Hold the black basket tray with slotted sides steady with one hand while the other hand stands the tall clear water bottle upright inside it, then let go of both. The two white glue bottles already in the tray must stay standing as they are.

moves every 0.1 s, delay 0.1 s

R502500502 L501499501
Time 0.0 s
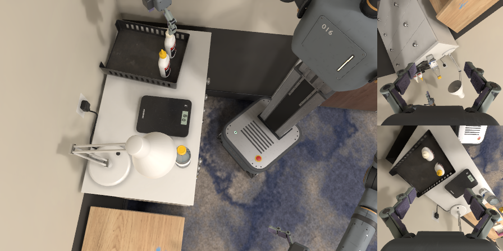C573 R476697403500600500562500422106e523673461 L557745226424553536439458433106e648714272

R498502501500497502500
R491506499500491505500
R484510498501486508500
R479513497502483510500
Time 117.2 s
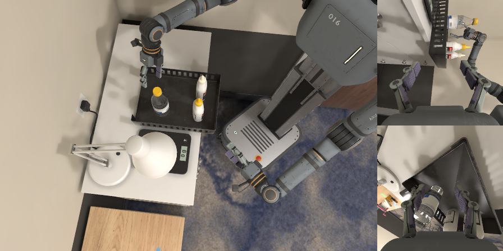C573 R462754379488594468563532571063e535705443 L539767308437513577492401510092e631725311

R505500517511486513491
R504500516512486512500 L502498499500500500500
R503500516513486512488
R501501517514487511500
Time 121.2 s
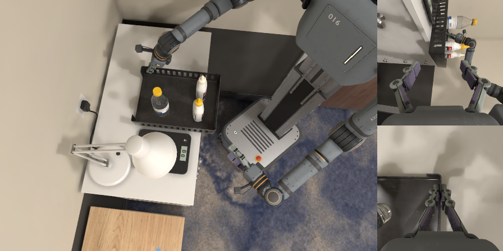C573 R457769398458591504512501599003e546711445 L540766306437514576491401511092e632725310

R498498505502500500500
R495498511
R491498519502501500500
R488498525
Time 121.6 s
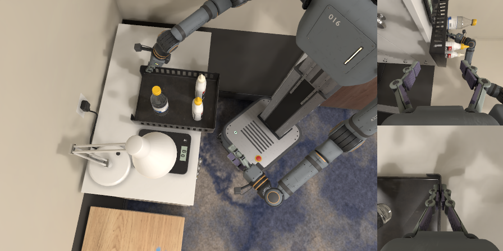C573 R456769400458591503512502599003e545710446 L540766306437514576491401511092e632725310

R486498530502502500500
R485498532
R484498533502502500500
R484498532503502500500 L501499499
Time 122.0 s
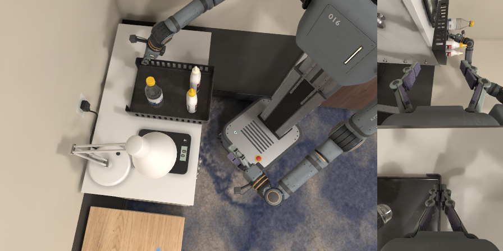C573 R450769410458591504514502599003e542705451 L540766306437514576491401511092e632725310

R484498532
R484498532503502500500
R483498533502502500500
R484498533502502500500
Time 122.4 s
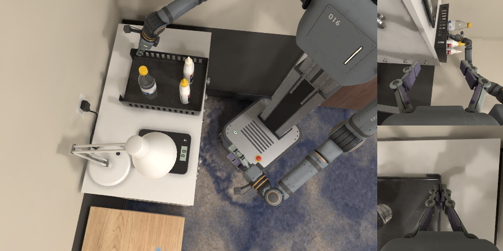C573 R444769421459591505515502599003e539700455 L540766306437514576491401511092e632725310

R484498533502502500500
R484498533503503500500
R484498533
R484498532
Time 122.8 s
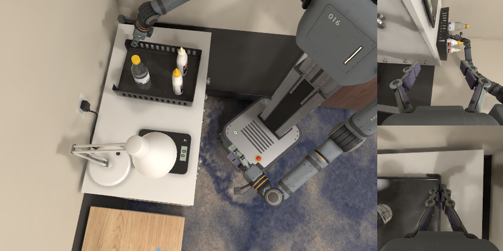C573 R437769433459591506518502598003e536696455 L540766306437514576491401511092e632725310

R485498531502502500500
R486498529502502500500
R487498527
R489498525503502501500
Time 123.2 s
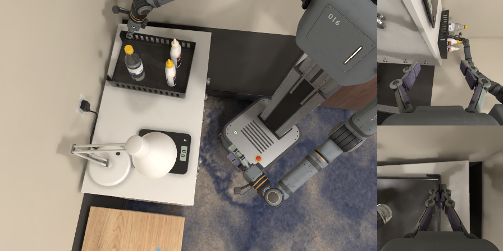C573 R431769444459591506519502598003e533695453 L540766306437514576491401511092e632725310

R491498521503502501500
R492498518
R493498515502502501500
R494498512
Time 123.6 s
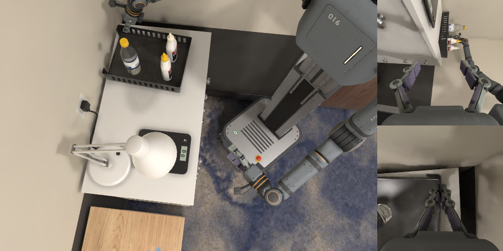C573 R427769451459591507521502598003e529694450 L540766306437514576491401511092e632725310

R496498510
R497498508
hold
hold
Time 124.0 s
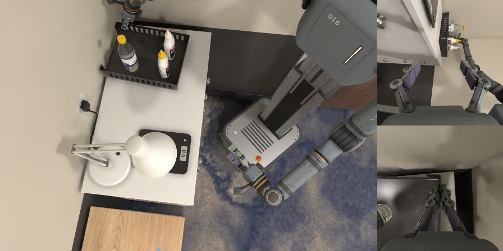C573 R425769455459591507522502598003e527694448 L540766306437514576491401511092e632725310

hold
R502498501502500500524
hold
hold
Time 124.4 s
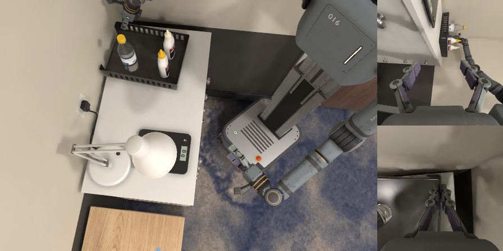C573 R425769455459591508522501598006e527694447 L540766306437514576491401511092e632725310

hold
hold
hold
R502496499
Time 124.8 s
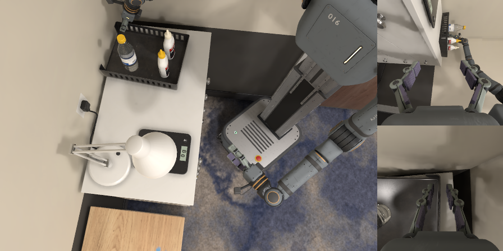C573 R425769455459591509522500598030e527694447 L539766306437514576491401511092e632725310

R505484499500501497500
R510469499499501494500
R515454498497501488500
R520448494495502484500
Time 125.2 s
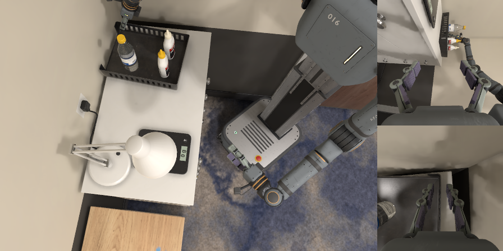C573 R427763455463593509523500597030e527692450 L539766306437514576491401511092e632725310

R523453488492504483500
R525463481489507483500
R526470477487509483500
R527473475486509483500
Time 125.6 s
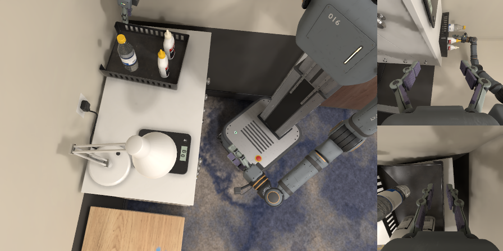C573 R434748450483598500529505596030e525684454 L540766306437514576491401511092e632725310

R529472473486509483500
R531471472486509483500
R531468470486509483500
R531466469486509482500
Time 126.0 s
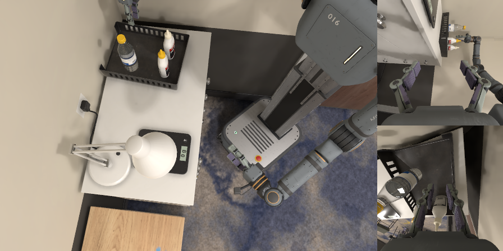C573 R443739440502599485541513590030e524680455 L539766306437514576491401511092e632725310

R531465466487508482500
R531464463487508481500
R530464457488509482500
R527465452488511483500
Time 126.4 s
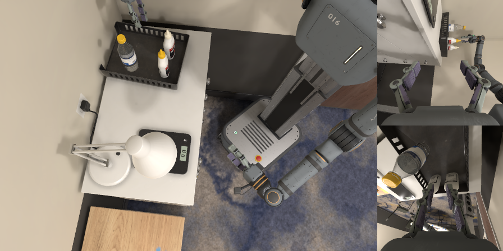C573 R453727428520593469554516583030e523678455 L540766306437514576491401511092e632725310

R521470445489513486500
R515476439489515489500
R509485435490516491500
R505492433491518493500
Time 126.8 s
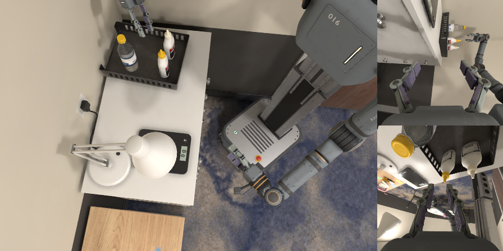C573 R459718408528584454569516571030e522679454 L540766306437514576491401511092e632725310

R504497432492519494500
R505501432493519495500
R508504433494519495500
R510507435495519495505
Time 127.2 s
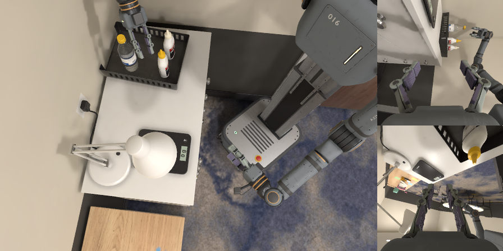C573 R460717385522578441584516552030e522686449 L539766306437514576491401511092e632725310

R513510436496519495500
R516512436497520495516
R518514437496520495500
R519514438496521495515
